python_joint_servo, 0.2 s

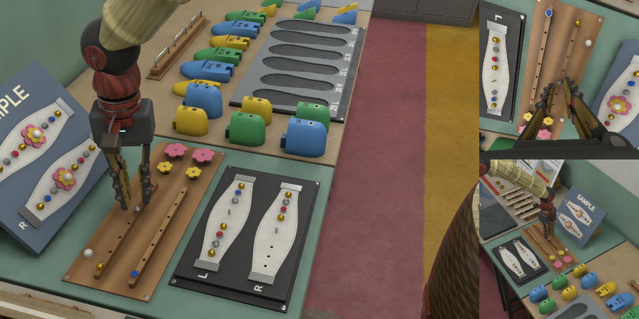R joints 7 37 30 71 0 42 67, 695 -81 56, 0 0 -100, 96 26 0, 21. Torso joints 254. Camera 362 523 651, 19 -77 -62, -97 -23 0
arm.servo_j([0.124, 0.640, 0.519, 1.246, 0.003, 0.729, 1.177])
arm.gripper.move(0.021)
torso.move(0.254)

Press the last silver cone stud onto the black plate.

arm.servo_j([0.125, 0.638, 0.521, 1.248, 0.006, 0.722, 1.174])
